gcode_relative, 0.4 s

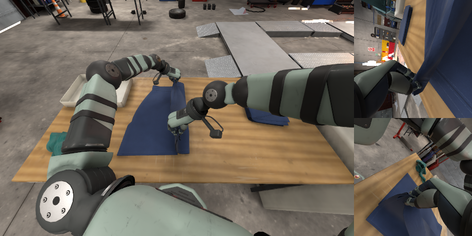R 319 97 979, -1 0 -100, -33 94 1, 0, tips 13 32 106, 18 44 106, 5 44 107, -11 39 103. L 707 251 880, 41 11 -90, -32 95 -4, 1, tips 13 -29 105, 18 -43 106, 3 -41 107, -10 -38 103. Base. Head 20 55. Camera 122 28 1373, 54 19 -82, 34 -94 0

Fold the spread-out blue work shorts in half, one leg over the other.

T1 G91 G1 X0.1 Y-0.2 Z0.1
T2 G91 G1 X0.2 Y0.0 Z0.3 A0.0 B0.0 C0.0 S0.0
M100 (base) -17.1 46.5 0.0
